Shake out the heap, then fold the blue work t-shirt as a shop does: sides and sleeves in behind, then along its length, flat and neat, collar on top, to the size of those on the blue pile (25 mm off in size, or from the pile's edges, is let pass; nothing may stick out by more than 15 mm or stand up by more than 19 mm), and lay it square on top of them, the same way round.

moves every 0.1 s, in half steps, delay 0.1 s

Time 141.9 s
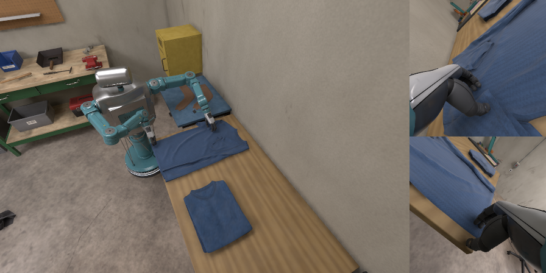C548 R399777488502600497541497409039t515520624i521573626m504574625e351719451 L509775520500600500437500577045t515483624i521423625m504423625e468715606

L495498506487502490500
Rm500499500 L495498506488502491500
hold
hold
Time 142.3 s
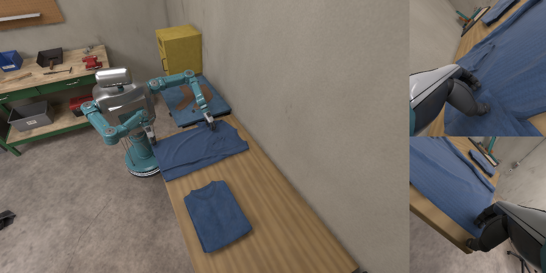C548 R399777488502600497541496409039t515520624i521573626m504574625e351719451 L508775521505600493438509578045t515483624i521423625m504423625e466713610

hold
R500504497t500503500i500497500m500497500 Lt500497500i500502500m500503500
R502504496t500505500i500495500m500495500e496514498 L498500501t500495500i500505500m500505500
R502504496i500495500e496522498 L497500502m500505500
R501504494t500505500i500494500m500495500e496520498 L496500505t500496500i500505500m500505500
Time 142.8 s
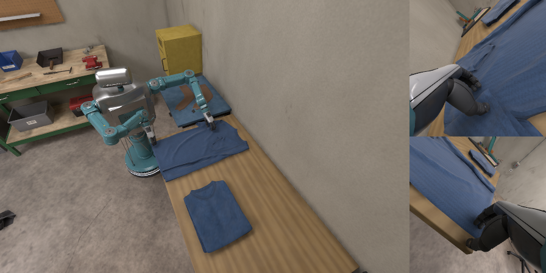C548 R400776487502600497541497409034t515521625i521570626m504570625e351721450 L508775521505600493438509578038t515480624i521426625m504426625e466713610

R502504493t500505500i500494500m500495500e496512498 L496500505t500497500i500504500m500505500
R502504493t500505500i500494500m500495500 L497500502t500497500i500504500m500505500
R501504494t500506500i500494500m500495500 L497502502t500497500i500504500m500505500
R501504494t500506500i500494500m500495500 L497502502t500497500i500504500m500505500
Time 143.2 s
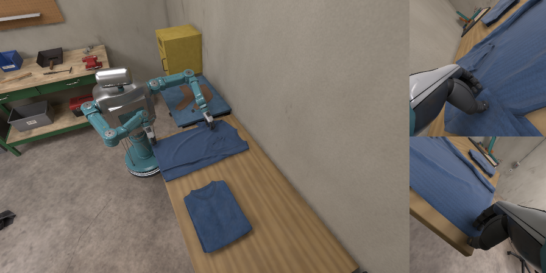C548 R400776486502600497541496409024t515525625i521564626m504564625e350722450 L507775522505600493437509578029t515476624i521431625m504432625e466713611

R502504496t500506499i500493499m500495500e500492500 L497500502t500497500i500505500m500505500
R502504496t500506499i500493499m500495500e502486499 L495500504t500497500i500505500m500505500
R502504496t500506500i500494500m500495500e502488499 L496500505t500497500i500505500m500505500
R502504496i500495500m500495500e499496498 L498500504t500496500i500505500m500505500
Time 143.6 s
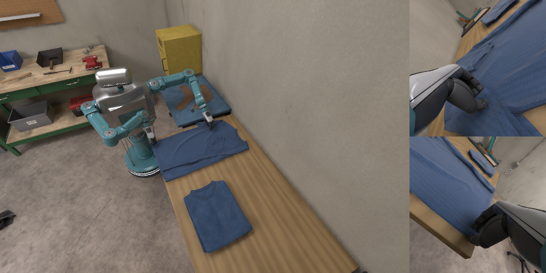C548 R401777485502600497541496409011t515532624i521557625m504558625e350720450 L506775523505600493438509578020t516473624i521437625m504438626e465712612

R502504496t500504500i500494500m500495500e499492498 L498500504i500505500m500506500
R500504497t500506500i500494499m500495500e502486499 Lt499496500i500505500m500506500
Rt500506499i500494498m500495500 L498502501t499496500i500505500m500506500
Rt500506500m500495500 Lt500496500i500505500m500506499
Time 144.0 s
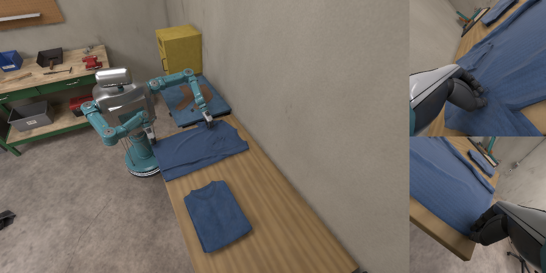C548 R401776485502600496541496409002t515535625i521551626m504553625e350718449 L506775523505600493438509578011t515469624i521442625m504444626e465712612

Ri500496499m500495500 Lt500496500i500505500m500506499
Rt502517494i498491496m501495497 Lt500496500i500506500m500505500
Rt504532485i497481491m501490494 L500500500t500496500i500506499
Rt506543476i496474485m501485491 Lt500495500m500502500
